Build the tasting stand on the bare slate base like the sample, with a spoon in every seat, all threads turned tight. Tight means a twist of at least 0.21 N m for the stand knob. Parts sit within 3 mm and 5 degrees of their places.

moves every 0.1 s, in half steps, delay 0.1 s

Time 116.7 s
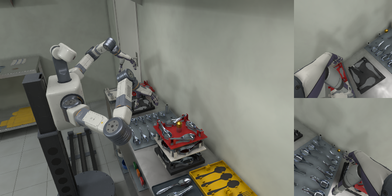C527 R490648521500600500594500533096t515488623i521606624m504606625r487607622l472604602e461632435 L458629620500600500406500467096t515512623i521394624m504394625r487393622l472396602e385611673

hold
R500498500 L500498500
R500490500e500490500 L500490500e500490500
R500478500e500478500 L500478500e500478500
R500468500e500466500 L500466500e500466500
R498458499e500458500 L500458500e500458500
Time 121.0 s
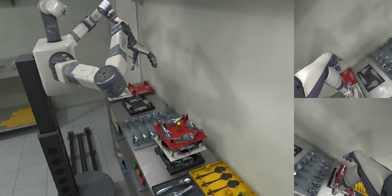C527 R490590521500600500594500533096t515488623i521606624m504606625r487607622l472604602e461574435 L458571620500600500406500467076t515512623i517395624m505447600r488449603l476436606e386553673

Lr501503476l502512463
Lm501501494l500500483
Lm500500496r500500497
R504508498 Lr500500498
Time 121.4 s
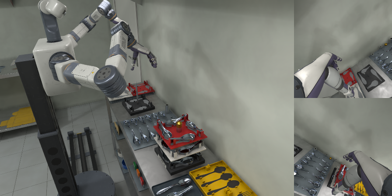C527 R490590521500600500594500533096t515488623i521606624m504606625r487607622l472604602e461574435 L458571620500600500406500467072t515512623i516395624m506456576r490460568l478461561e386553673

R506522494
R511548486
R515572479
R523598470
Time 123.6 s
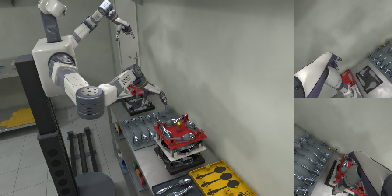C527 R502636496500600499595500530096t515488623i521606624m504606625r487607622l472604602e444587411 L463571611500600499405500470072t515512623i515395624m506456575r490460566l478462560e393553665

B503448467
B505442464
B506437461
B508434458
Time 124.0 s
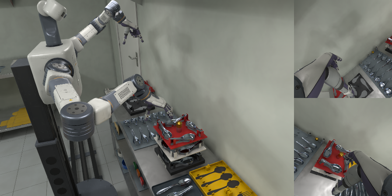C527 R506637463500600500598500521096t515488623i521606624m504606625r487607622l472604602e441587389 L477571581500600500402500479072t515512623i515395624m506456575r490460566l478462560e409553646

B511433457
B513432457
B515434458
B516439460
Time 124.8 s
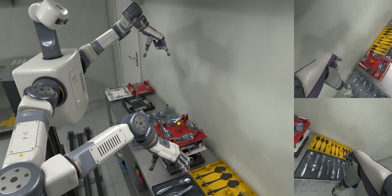C527 R510637384500600501600500499096t515488623i521606624m504606625r487607622l472604602e429587326 L509571505500600500400500501072t515512623i515395624m506456575r490460566l478462560e457553583

B508482487
B504492494
hold
hold
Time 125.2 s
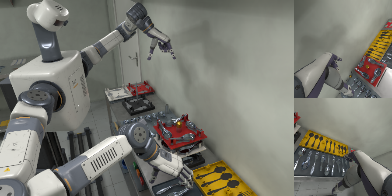C527 R510637374500600500600500495096t515488623i521606624m504606625r487607622l472604602e427587316 L513571495500600500400500505072t515512623i515395624m506456575r490460566l478462560e466553571

hold
hold
hold
hold
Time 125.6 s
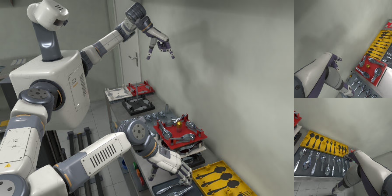C527 R510637375500600500600500495096t515488623i521606624m504606625r487607622l472604602e427587316 L512571496500600500400500505072t515512623i515395624m506456575r490460566l478462560e465553572

hold
hold
L500512514498496500500t500497501i500503501
L502528527496490499500t500488501i500511501
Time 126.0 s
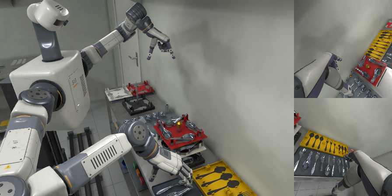C527 R510637375500600500600500495096t515488623i521606624m504606625r487607622l472604602e427587316 L513571496500600500400500505072t515512623i515395624m506456575r490460566l478462560e465553572

L504556547492480501500i500511501
L505578568490470500500t500487500i500513500
L506600590486462500500t500489500i500513500
L503614604484458497500t500487500i500513500
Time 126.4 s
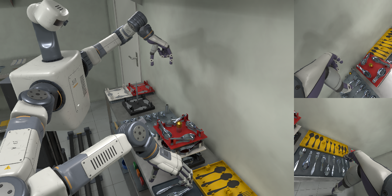C527 R510637375500600500600500495096t515488623i521606624m504606625r487607622l472604602e427587316 L514585508501600493401500486047t515496624i516412625m506456575r490460566l478462560e457563581

L504620610485454495500t500486500i500513500
L503622608485454493500t500488500i500505500
L505620604485454493500t500497500i500505500
L505622606485454492500t500498500i500503500
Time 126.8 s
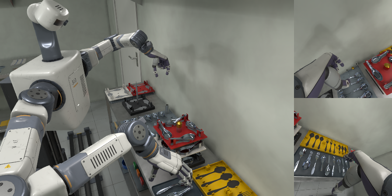C527 R510637375500600500600500495096t515488623i521606624m504606625r487607622l472604602e427587316 L515609528508598483410500457028t515482624i516423625m506456575r490460566l478462560e438575591

L505622606487454492500t500502500i499500500
L503622606487454490500t500492499i500508499m500500498r500500499l501499499
L503622606487454490500t500498500i500501500m500501500
L503624608490454488500t500491499i501509499m500500499r500500499
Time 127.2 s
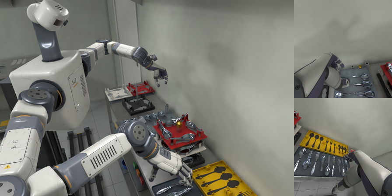C527 R510637375500600500600500495096t515488623i521606624m504606625r487607622l472604602e427587316 L516630546518596479424500435024t515480624i515427625m506456574r490460566l479461559e427578594

L505620604490454486500t500502500i500498500m500500501r500500501
L505622604490454486500r500500501
L505624604492454485500
L503624604494454485500
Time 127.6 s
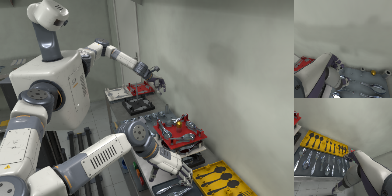C527 R510637375500600500600500495096t515488623i521606624m504606625r487607622l472604602e427587316 L518653566532592479447499415023t515480624i516427625m506456574r490460566l479461559e421580595

L504616598494456485500
L506608590494458485500e546526491
L509594570496466487500e555528487
L516578549499476492500
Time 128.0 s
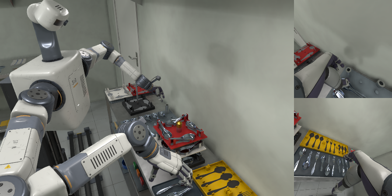C527 R510637375500600500600500495096t515488623i521606624m504606625r487607622l472604602e427587316 L519677587547587488476500403025t515481624i515426625m506456574r490460566l479461559e430585593

L518558523501486496500
L515540507
L510520500
hold
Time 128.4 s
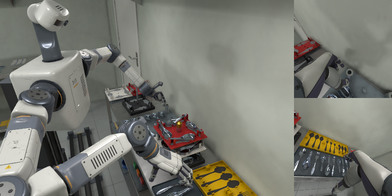C527 R510637375500600500600500495096t515488623i521606624m504606625r487607622l472604602e427587316 L522686590549587491481500402025t515481624i515426625m506456574r490460566l479461559e436589591

hold
hold
hold
L509512497
L515522494
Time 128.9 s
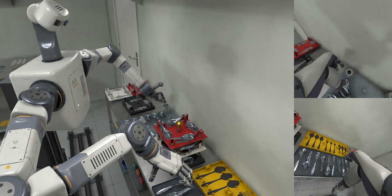C527 R510637375500600500600500495096t515488623i521606624m504606625r487607622l472604602e427587316 L522686590549587491482500402025t515481624i515426625m506456574r490460566l479461559e438590591

L517528493
L515526496
L511520498
L508514499
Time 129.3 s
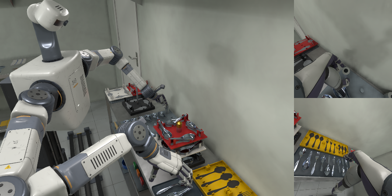C527 R510637375500600500600500495096t515488623i521606624m504606625r487607622l472604602e427587316 L525691589549587491482500402025t515481624i515426625m506456574r490460566l479461559e442594588

hold
hold
hold
Lt500495500i500503500
hold
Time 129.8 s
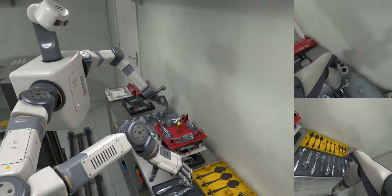C527 R510637375500600500600500495096t515488623i521606624m504606625r487607622l472604602e427587316 L526693589549587491482500402025t515481624i515426625m506456574r490460566l479461559e443594588

hold
Lt500497500i500503500
Lt500497500
Li500503500
Lt499497500i499503500
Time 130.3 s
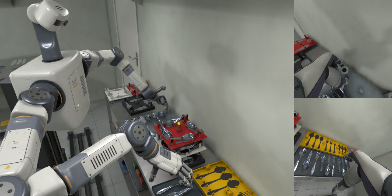C527 R510637375500600500600500495096t515488623i521606624m504606625r487607622l472604602e427587316 L526693589549587491482500402016t515474624i516431625m506456574r490460566l479461559e443594588

Lt499497500
Lt500497500i500503500
Lt500497500i500503500
Lt500501500i500499500
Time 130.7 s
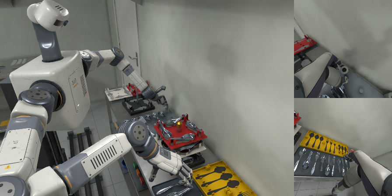C527 R510637375500600500600500495096t515488623i521606624m504606625r487607622l472604602e427587316 L526693589549587491482500402013t515472624i515433625m506456574r490460566l479461559e443594588

Lt500496499i500504499m500500499r500500499
Lt501492498i501508498m500500497r500500497l500500497
hold
Lm500500497r500500497
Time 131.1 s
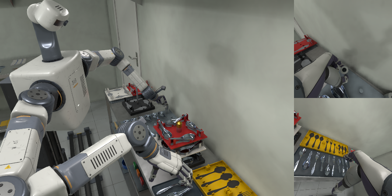C527 R510637375500600500600500495096t515488623i521606624m504606625r487607622l472604602e427587316 L526693589549587491482500402011t515471624i515434625m506456572r490460564l479460557e443594588

Lm500500497r500500497l501499498
Lm500500497r500500497l501499498
Lm500500497r500500497l500499498
hold
Lm500500497r500499497l500500498
L500490500
L500474500m500500497r500499498l500499498
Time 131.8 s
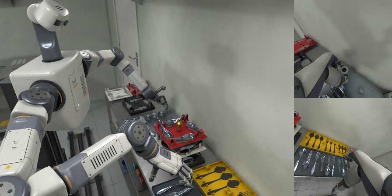C527 R510637375500600500600500495096t515488623i521606624m504606625r487607622l472604602e427587316 L526693589549587491482500402011t515471624i515434625m507456567r490460559l479459553e442594588

L493450503
L484428510m500499498r499499498l500499498
L462414522
L435412538
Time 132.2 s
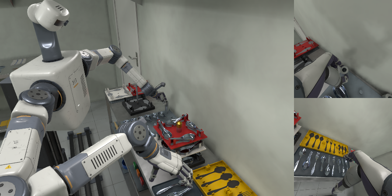C527 R510637375500600500600500495096t515488623i521606624m504606625r487607622l472604602e427587316 L525684590549587491482500402011t515471624i515434625m507456564r490459557l478458552e438590591

L410410552m500500499r500498499
L402412557
L399410559
L399410559e360450491
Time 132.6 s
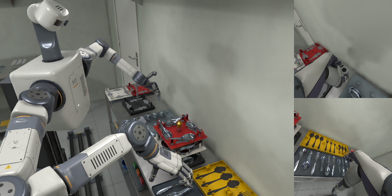C527 R510637375500600500600500495096t515488623i521606624m504606625r487607622l472604602e427587316 L507665600549587491482500402011t515471624i515434625m507455563r490457556l478458550e409576596

L399410559e358452479
L397408560
L399410559498500500500
L404414557
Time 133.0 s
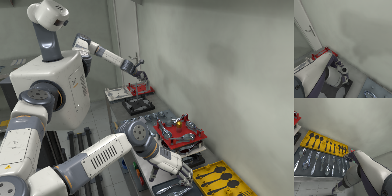C527 R510637375500600500600500495096t515488623i521606624m504606625r487607622l472604602e427587316 L488647611549587491482500402011t515471624i515434625m507455563r490457556l478458550e383566590

L417428549
L435452540
L457482525
L477510515
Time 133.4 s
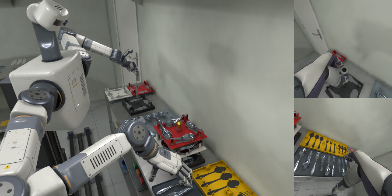C527 R510637375500600500600500495096t515488623i521606624m504606625r487607622l472604602e427587316 L474636619549586490482500402011t515471624i515434625m507455563r490457556l478458550e373557584

L491520507
hold
L500504500
hold
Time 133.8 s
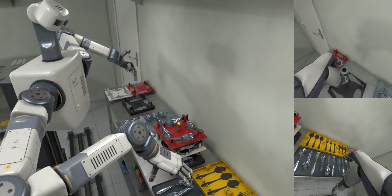C527 R510637375500600500600500495096t515488623i521606624m504606625r487607622l472604602e427587316 L471638622549587490482499402011t515471624i515434625m507455563r490457556l478458550e371557583

hold
hold
hold
hold
L500500498
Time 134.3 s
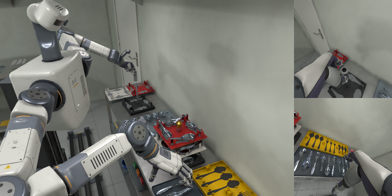C527 R510637375500600500600500495096t515488623i521606624m504606625r487607622l472604602e427587316 L471638621549587490482500402011t515471624i515434625m507455563r490457556l478458550e371558583

L501502494502500500500
L501506494
L500510498
L500512500
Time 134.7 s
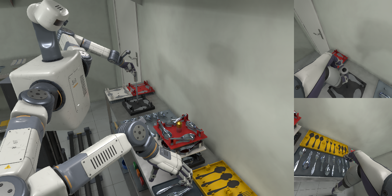C527 R510637375500600500600500495096t515488623i521606624m504606625r487607622l472604602e427587316 L471638621549587491482500402011t515471624i515434625m507455563r490457556l478458550e371558583

L500512500
L500512500
L500512500
L500514500
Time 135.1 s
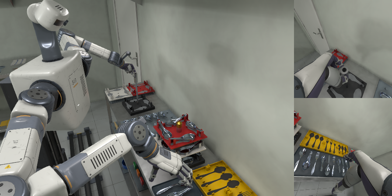C527 R510637375500600500600500495096t515488623i521606624m504606625r487607622l472604602e427587316 L471641621549587491482500402011t515471624i515434625m507455563r490457556l478458550e371560584

L500514500
L500512500
L500512500
L498512500
